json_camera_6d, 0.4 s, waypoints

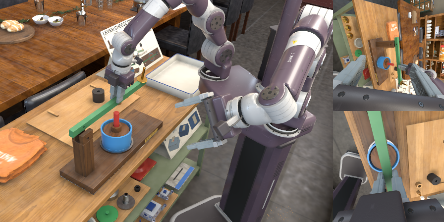R -184 -50 1223, -20 76 62, -85 -45 28, 18. L 52 34 809, -78 22 59, -28 -96 -1, 94. Base. Camera 947, 9 -81 -58
{"right": {"position": [-0.184, -0.050, 1.223], "rotation": [-0.491, 0.468, -0.734, -0.847, -0.453, 0.278], "gripper": 0.018}, "left": {"position": [0.052, 0.034, 0.809], "rotation": [-0.561, 0.170, -0.810, -0.278, -0.961, -0.009], "gripper": 0.094}, "base": [0.000, 0.000, 0.000]}

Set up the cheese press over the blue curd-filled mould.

{"right": {"position": [-0.181, -0.045, 1.225], "rotation": [-0.493, 0.478, -0.727, -0.849, -0.449, 0.280], "gripper": 0.000}, "left": {"position": [0.052, 0.034, 0.809], "rotation": [-0.561, 0.170, -0.810, -0.278, -0.960, -0.008], "gripper": 0.094}, "base": [0.000, 0.000, 0.000]}
